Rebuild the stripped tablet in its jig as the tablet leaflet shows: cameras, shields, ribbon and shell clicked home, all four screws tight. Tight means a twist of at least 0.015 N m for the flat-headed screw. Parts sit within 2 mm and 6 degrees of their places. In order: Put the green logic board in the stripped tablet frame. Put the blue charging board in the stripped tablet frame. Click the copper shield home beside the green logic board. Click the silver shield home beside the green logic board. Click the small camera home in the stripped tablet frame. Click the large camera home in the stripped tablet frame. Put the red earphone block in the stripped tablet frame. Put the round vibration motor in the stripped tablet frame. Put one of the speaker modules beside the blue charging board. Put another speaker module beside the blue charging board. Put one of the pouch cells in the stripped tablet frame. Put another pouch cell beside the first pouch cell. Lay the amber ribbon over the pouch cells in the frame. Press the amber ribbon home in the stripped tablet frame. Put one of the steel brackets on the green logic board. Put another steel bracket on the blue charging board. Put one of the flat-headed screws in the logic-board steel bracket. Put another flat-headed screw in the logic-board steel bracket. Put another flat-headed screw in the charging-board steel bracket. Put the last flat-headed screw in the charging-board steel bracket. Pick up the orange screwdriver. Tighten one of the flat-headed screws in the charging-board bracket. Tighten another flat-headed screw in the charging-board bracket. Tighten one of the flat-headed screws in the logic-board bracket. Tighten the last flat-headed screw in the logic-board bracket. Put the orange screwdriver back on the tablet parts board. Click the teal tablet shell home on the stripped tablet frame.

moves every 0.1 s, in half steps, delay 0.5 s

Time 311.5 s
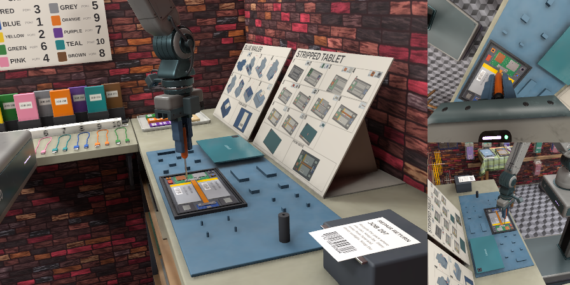C516 R478571478500600500542500591015e442442437

hold
R500500500
R500502500
R498506500
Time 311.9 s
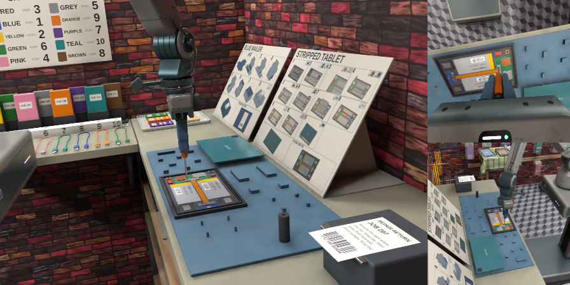C516 R479571478499600500480500598015e445444432

R498510500498508500500
R500508500498548500500
R500504500500594500500
R500506500500618500500
